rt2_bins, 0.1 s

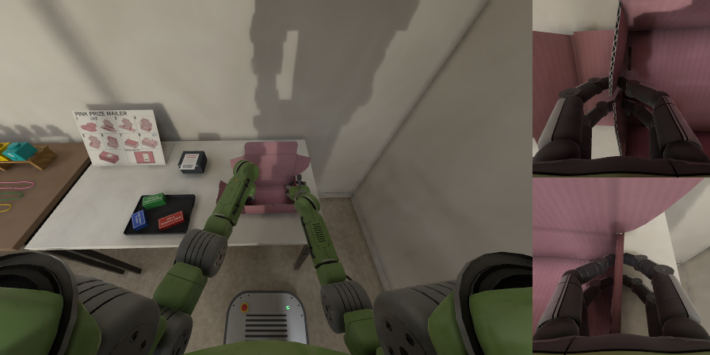R 622 -149 40, 79 1 -61, 9 -99 9, 5, tips 18 -13 146, 18 8 146, -18 5 146, -18 -19 143. L 564 106 27, 17 13 -98, -1 -99 -13, 0, tips 18 0 144, 18 -14 143, -18 -7 141, -18 7 141. Base. Head 0 52. Camera 99 -1 775, 62 0 -79, 0 -100 0

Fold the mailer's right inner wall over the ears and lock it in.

0 128 128 127 128 127 128 254 128 128 128 128 128 128 128 128 128 128 128 128 128 128 128 128 128 128 255 128 128 128 128 128 128 128 128 128 128 128 128 128 128 128 128 128
